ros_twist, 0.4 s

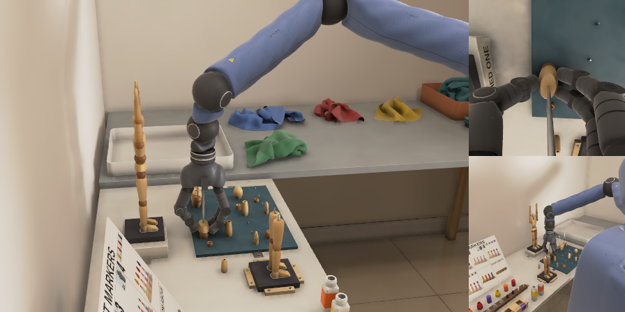R 842 -76 31, 1 0 -100, -91 -42 -1, 23, tips 0 -22 176, 15 23 178, -15 23 177. Camera 471 1027 709, 23 -89 -39, -97 -26 2

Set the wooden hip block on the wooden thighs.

twist: {linear: {x: -0.014, y: 0.009, z: 0.063}, angular: {x: 0.00, y: 0.00, z: 0.00}}
gripper: {position: 0.008}
thumb: {thumb_x: 0.000, thumb_y: 0.000, thumb_z: 0.000}
index: {index_x: 0.000, index_y: 0.000, index_z: 0.000}
middle: {middle_x: 0.000, middle_y: 0.000, middle_z: 0.000}
